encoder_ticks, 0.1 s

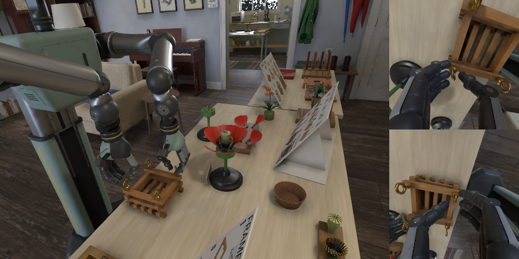R joints 114 34 -127 122 -60 4 -23, 437 -171 138, 0 1 -100, -96 -28 -1, 20, tips 0 -20 145, 23 18 147, 0 18 146, -23 18 147. L joints 93 -2 -106 69 -76 8 172, 557 -47 116, 0 0 -100, -98 -19 0, 15, tips 0 18 145, 23 -15 147, 0 -15 147, -23 -15 147. Torso joints 747. Base. Camera 919 -588 607, -39 79 -48, 91 41 -7
3342,2437,603,3441,1369,2098,1787,20,0,-20,145,23,18,147,0,18,146,-23,18,147,3103,2028,846,2831,1182,2141,4008,15,0,18,145,23,-15,147,0,-15,147,-23,-15,147,747,0,0,2048

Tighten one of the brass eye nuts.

3342,2436,604,3442,1369,2098,1788,20,0,-19,145,23,18,147,0,18,146,-23,18,146,3096,2027,843,2827,1187,2136,4007,7,0,13,145,23,-10,147,0,-10,147,-23,-10,147,747,0,0,2048
